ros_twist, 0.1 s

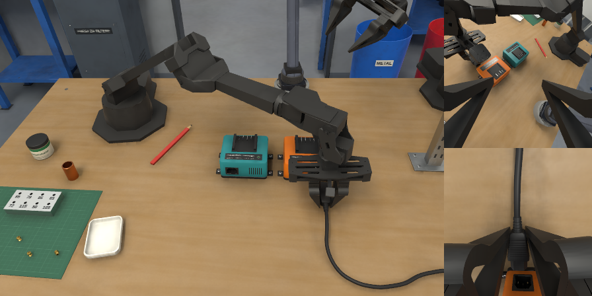R 418 2 20, 1 5 -100, -12 -99 -5, 20. L 186 61 263, 21 -65 -73, -84 -51 21, 66. Camera 897 -180 617, -74 -3 -67, 2 100 -7

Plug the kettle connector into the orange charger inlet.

right_twist: {linear: {x: 0.000, y: 0.000, z: 0.000}, angular: {x: 0.00, y: 0.00, z: 0.00}}
right_gripper: {position: 0.010}
left_twist: {linear: {x: -0.001, y: 0.001, z: 0.003}, angular: {x: 0.00, y: 0.00, z: 0.00}}
left_gripper: {position: 0.066}
